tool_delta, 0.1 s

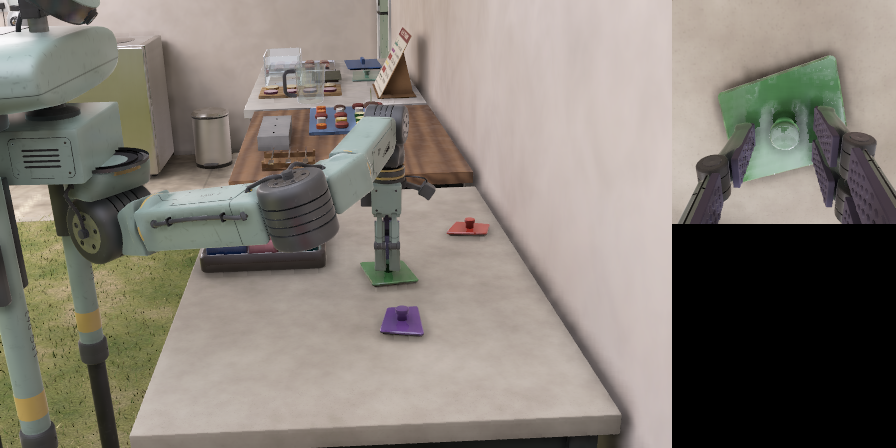R 76 547 1293, 0 100 0, -10 0 -100, 42. Base. Camera 1409, -1 35 94, 100 4 0

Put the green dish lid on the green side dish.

R500500509500500500462 B500500500
